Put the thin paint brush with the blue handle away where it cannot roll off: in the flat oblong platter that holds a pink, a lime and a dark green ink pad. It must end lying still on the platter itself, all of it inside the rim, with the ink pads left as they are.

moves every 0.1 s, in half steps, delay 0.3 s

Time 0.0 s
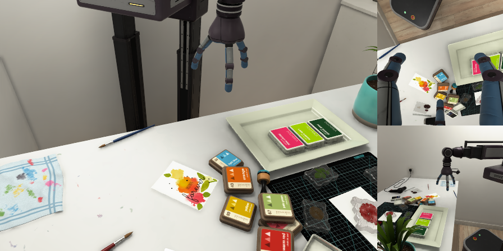C539 R524592426500600500591500459142t500418647i571541647m429541647e508530445

hold
R494500495496502502500t500506500i495497500m505497500
R485500486492504503500t500512500i490494500m510494500
R469498476483506508500i490494500m510494500
R452496464475508511500t500509499i491495499m509495499
R434490458468512516500t500506500i491495500m509495500
R421484453463516520500t500506500i490495500m510495500
R410478456461518526500t500506500i490494500m510494500
R404472459463518528500t500507500i490494500m510494500
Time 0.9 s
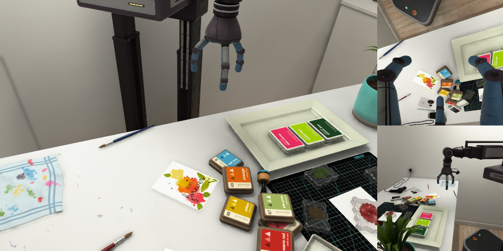C539 R520592422496600493590500456122t500430647i560534647m440534647e507530446

R399466466464520530500t500507500i490494500m510494500
R395462472466522532500t500508500i490494500m510494500
R391458481468524533500t500508500i490494500m510494500
R388454491472526535500t500509500i490494500m510494500
R387452505478530536500t500509500i489494500m511494500
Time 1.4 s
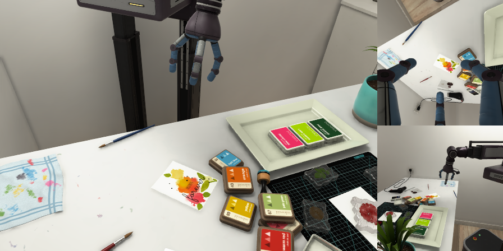C539 R502587413478593469584502446094t500440647i546526647m454526647e500530451

R387452517484534536500t500509500i489494500m511494500
R398458529490534531500t500512500i489494500m511494500
R413466536495534526500t500512500i494496500m506496500
R433476537500530518500t500512500i495497500m505497500
R454486533503526512500t500512500i496498500m504498500
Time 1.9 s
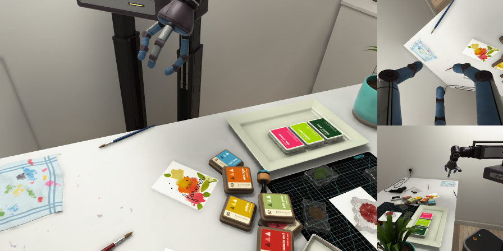C539 R479578411451578460571509430063t500453647i531518647m469518647e494530455

R471492523503518508500t500503499i495497498m505497498
Rt500512496i482490492m518490492
Rt500504500i499500500m501500500
Rt500508498i493496497m507496497
Rt500515494i486492492m514492492
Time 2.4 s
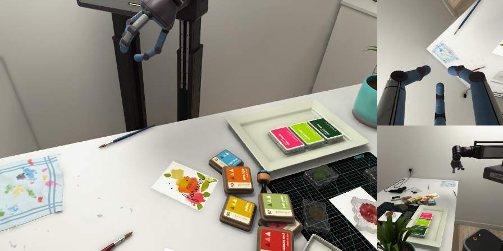C539 R465573418435570471554516417038t500470647i522513647m478513647e490530456

Rt500499501i506503502m494503502
hold
R500508500e500506500
R500518500e500518500
R500532500e500532500
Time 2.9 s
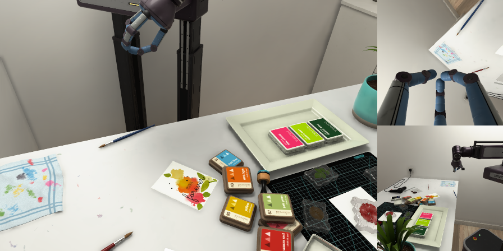C539 R464573418433569472552517417006t500484642i508505640m492505640e491530456

R500546500e498544500
R500560500e496554498
R500574500e494558497
R500574500e494560497
R500570500e496560498
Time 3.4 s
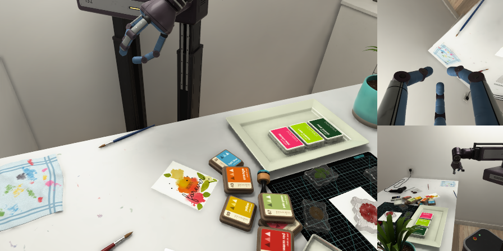C539 R464577418433569472552517417034t500475646i521512646m479512646e491534456

R500568500e498560500
R500566500e500560500
R500568500e498560500
R500568500e498560500
R500566500e500560500
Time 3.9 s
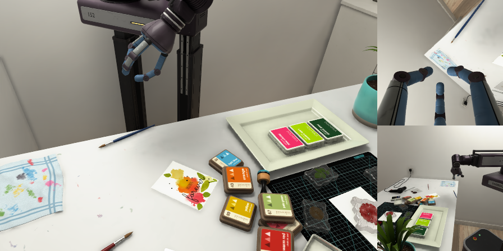C539 R464590418435571473553517417034t500475646i521512646m479512646e490547456

R500566500e500560500
R500566500e500560500
R500566500e498560500
R500568500e498560500
R500566500e498560500
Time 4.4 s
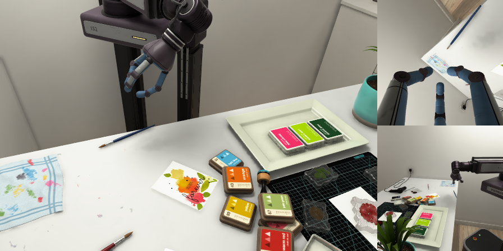C539 R464603418435571473553517417034t500475646i521512646m479512646e490559456

R500560500e502560500
R500550500e504556500
R500536500e504540500
hold
hold
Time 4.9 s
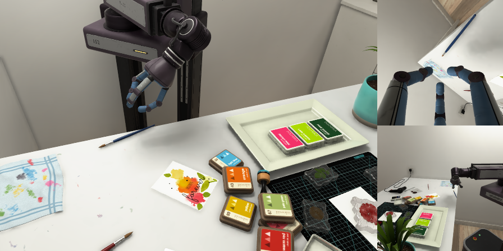C539 R464615418434570473553517417034t500475646i521512646m479512646e490572456

hold
R492508499503500494500
R486516496505500489500
R477530491508500479500
R471538487511500473500
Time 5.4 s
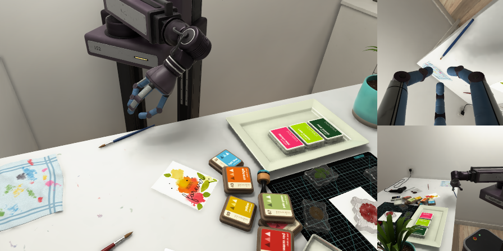C539 R464620418433569472552517417034t500475646i521512646m479512646e491577456

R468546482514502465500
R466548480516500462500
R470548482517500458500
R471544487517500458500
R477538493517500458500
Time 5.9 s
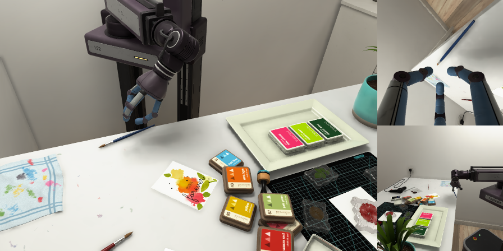C539 R460626417443579477554515417034t500475646i521512646m479512646e483577453

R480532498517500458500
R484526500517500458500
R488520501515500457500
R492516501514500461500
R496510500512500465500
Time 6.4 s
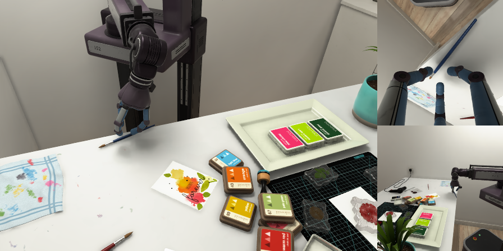C539 R455635414469594488558509419034t500475646i521512646m479512646e467577446

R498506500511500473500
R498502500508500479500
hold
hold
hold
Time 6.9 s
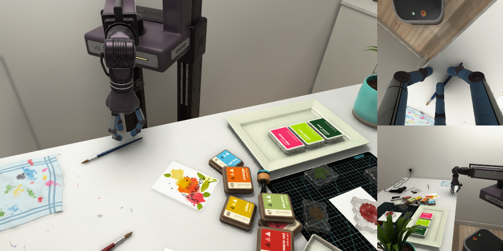C539 R454638415495600498559501419034t500475646i521512646m479512646e454577441

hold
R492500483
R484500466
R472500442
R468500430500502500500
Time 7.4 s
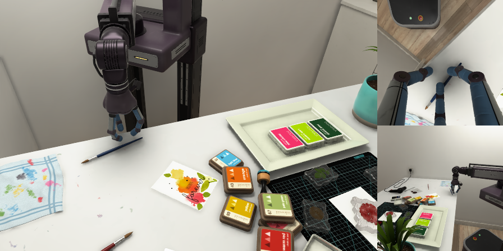C539 R455638415500600500559500419034t500475646i521512646m479512646e451577440

R468500430
R471500440500502500500
R479500459
R487500476500502500500
R495500489
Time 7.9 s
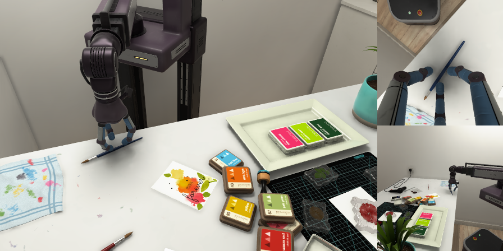C539 R450638405500600500558500419034t500475646i521512646m479512646e448577429

hold
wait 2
R500504500
R500514500e500514500
R500524500e500524500
R500526500e500528500
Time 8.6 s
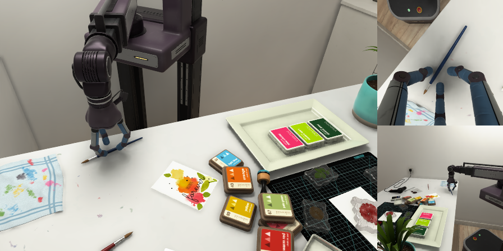C539 R447638399500600500558500418034t500475646i521512646m479512646e446577424

R500518500
hold
R500504498t500499501i501500501m499500501
R500504498t500503499i495496498m505497498
Rt500510497i487492495m513492495
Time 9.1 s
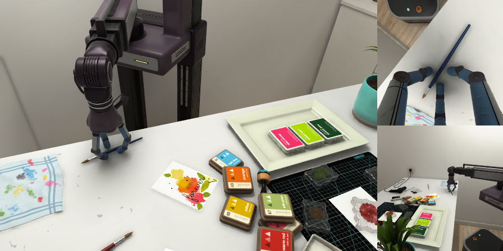C539 R447642399500600500558500418033t500475646i521513646m479513646e446580424

Rt500516494i480488490m520488490
Rt500516494i482489490m518489490
Rt500514494i484491491m516491491
Rt500509497i492494496m508494496
Ri492494496m508494496
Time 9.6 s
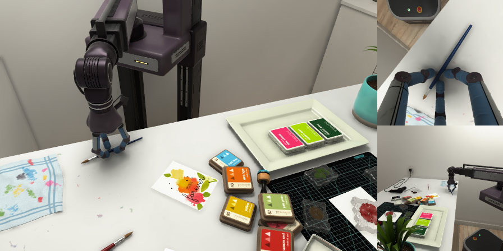C539 R447642399500600501558501418012t500483643i511507642m489507642e446581424

Rt500504499i496496498m504496498
Rt500500501i501498501m499498501
Rt500496502i505501503m495501503
hold
Rt500500501i502500501m498500501
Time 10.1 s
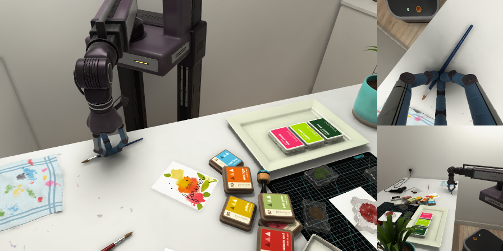C539 R447642399500600500558500418003t500488642i506506641m494506641e446581424

hold
R500496500
R500494500
hold
R500496500t500501500i499499500m501499500
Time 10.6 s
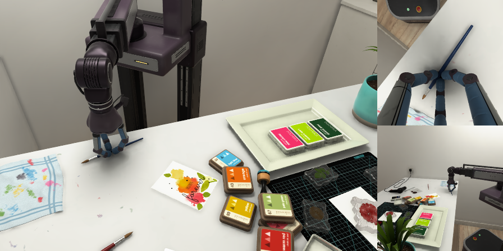C539 R447642399500600500558500418008t500487644i509506643m490506643e446581424

Rt500502499i498498499m502498499
Rt500503499i497498499m503498499
Rt500502500i499499500m501499500
hold
Ri499499500m501499500
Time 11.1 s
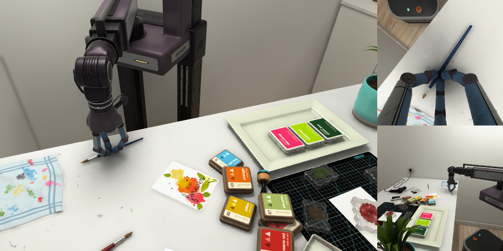C539 R447642399500600500558500418007t500487644i509506643m491506643e446580424

hold
Rt500502499
Rt500503499i498498499m502498499
hold
hold
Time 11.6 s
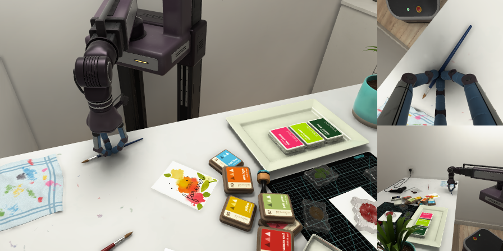C539 R447642399500600500558500418006t500487645i508506644m492506644e446580424

R500496500
R500490500
R500484500e500484500
R500484500e500484500
hold
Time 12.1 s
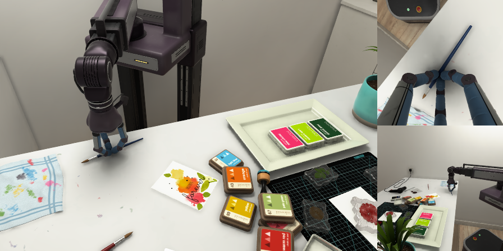C539 R447641399500600500558500418005t500488645i508506644m492506644e446580424

hold
hold
hold
R498500500494500495500
R498500502487500492500
R498498502480500486500
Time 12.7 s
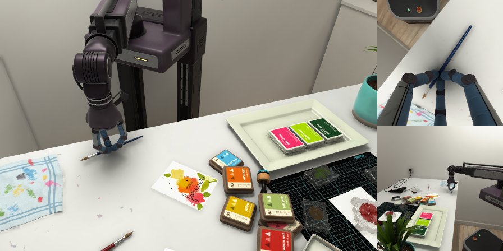C539 R447639399500600500558500418005t500488645i508506644m492506644e446578424

R498494504472500481500
R500486502467500476500
R500478498461500473500
R504470478459500471500
R513464453457502471500
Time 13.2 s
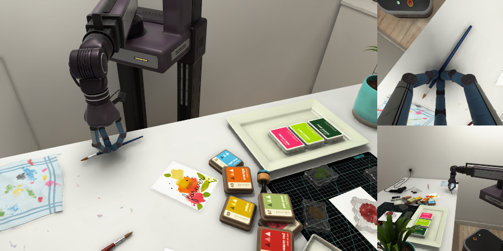C539 R447639399508599489557486419005t500488645i508506644m492506644e442578429

R536458434457502471500
R559452426459504473500
R588452434461506475500
R611454442466506478500
R628458458472506481500
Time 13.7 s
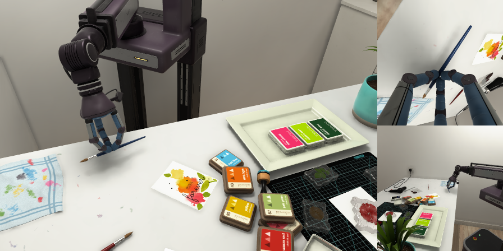C539 R451632391527588462550453427005t500488645i508506644m492506644e435578439

R638464470478506485500
R644470486483506488500
R647476501487506490500
R647482517491506493500
R645488531
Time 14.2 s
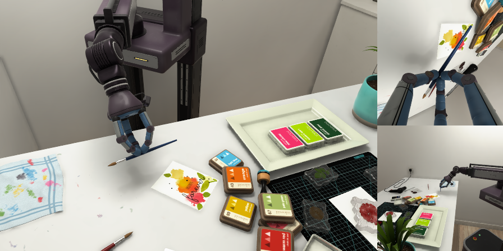C539 R472624381536575444540434437004t500488645i508506644m492506644e448578440

R644494543496504498500
R641496554498504500500
R636498562500506500500
R631498571500506500500
R626496579500506498500
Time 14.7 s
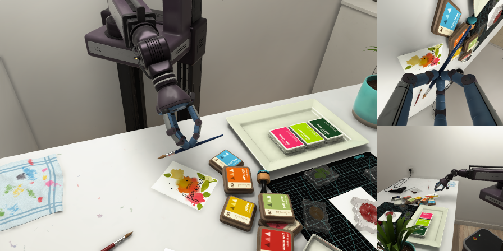C539 R504621385536569438535428440004t500488645i508506644m492506644e470578445

R623496585498506498500
R618496594498506498500
R611498599498506498500
R605496607498508498500
R600496612498508498500
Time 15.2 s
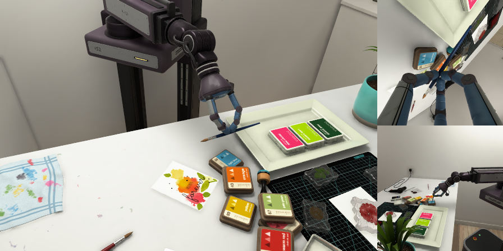C539 R531620400533569435532428439005t500488645i508506644m492506644e493578458

R598498612500508498500
R601504606506506497500
R611516583515504496500
R620530560525502495500
R613546537536502500500
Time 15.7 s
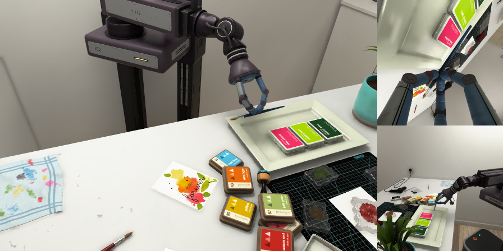C539 R551619422530568433528426438005t500488645i508506644m492506644e511578476

R594556525543502509500
R563556513546502517500
R538554506546502523500
R518548500545500525500
R508542497545500525500
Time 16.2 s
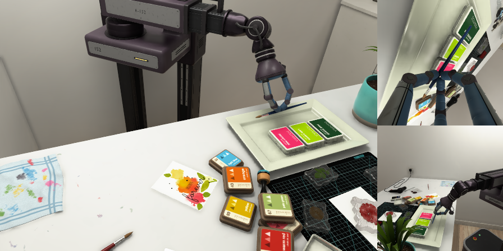C539 R573627433527580447526441424005t500488645i508506644m492506644e532578479

R502536496545500525500
R502528496546500523500
R500520496544500521500
R500514496538500516500
R500506496531500514500
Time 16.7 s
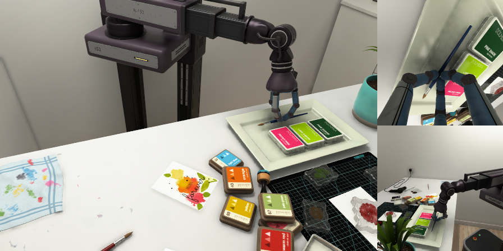C539 R576637434512596475533472410005t500488645i508506644m492506644e546578465

R500502496523500511500
R500500498515500506500
R500500500508500503500
hold
hold
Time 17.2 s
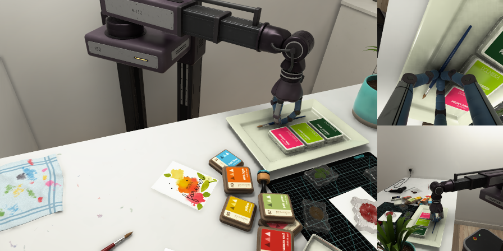C539 R576639434501600498535498406005t500488645i508506644m492506644e554578451

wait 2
Rt500501500i501499500m499499500
Rt500497501i505501502m495501502
Rt500494502i508503503m492503503
Rt500494501
hold
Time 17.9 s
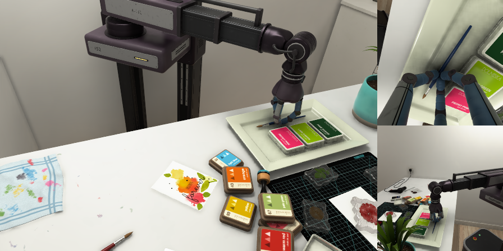C539 R576639434500600500535500406005t500488645i508506644m492506644e555578449

Rt500499500
R498500500495500491500
R498498500488500483500
R496494502481500472500
R496488504476500467500
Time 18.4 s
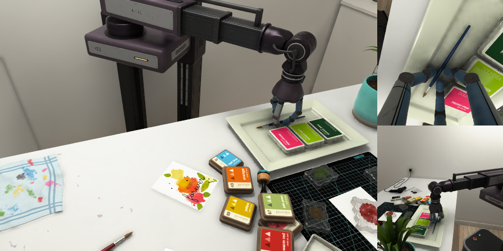C539 R576639434500600500535500406019t500482646i515508647m485508647e555578449

R496482504472500463500
R496476504472500461500t500497500i502502500m498502500
R496468504473500459500t500492500i507504500m493504500
R496462504473500459500t500488500i511506500m489506500
R496456504470500460500
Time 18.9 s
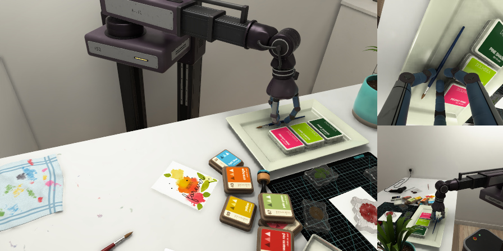C539 R576638434518598488534482407019t500482647i515509647m485509647e545578456

R496450502470500460500
R496444502472500461500
R496440502472500461500m499501500
R496440502474500463500
R498442502476500467500
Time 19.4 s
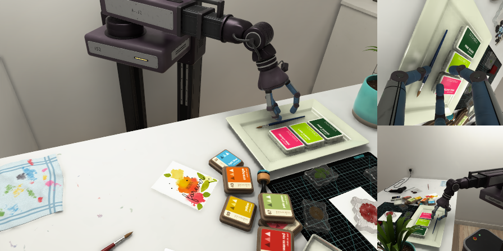C539 R576630434543585470525457414043t500470647i525514647m475514647e529578467

R498452502481500472500
R500462502486500478500
R500476500
hold
R500494500
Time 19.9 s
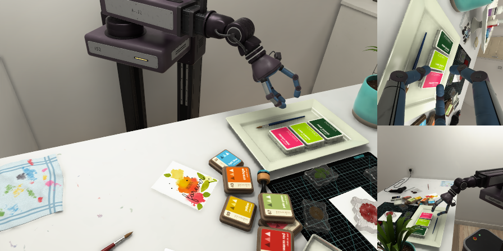C539 R576619434561567458513439422045t500470647i526515647m474515647e517578475

hold
hold
hold
hold
hold
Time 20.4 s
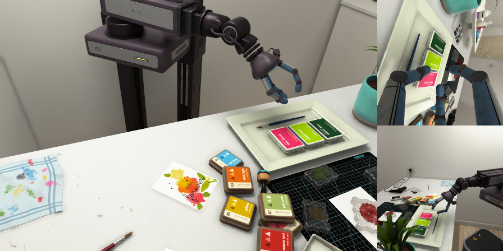C539 R576615434566560455508435425045t500470647i526515647m474515647e515577476

hold
hold
hold
hold
hold
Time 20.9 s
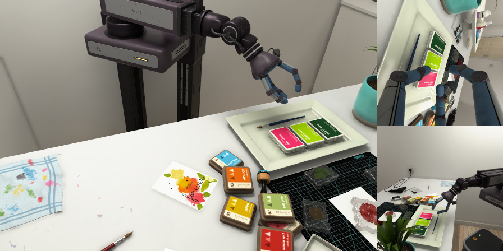C539 R576615434566560455508435425045t500470647i526515647m474515647e515578476

done
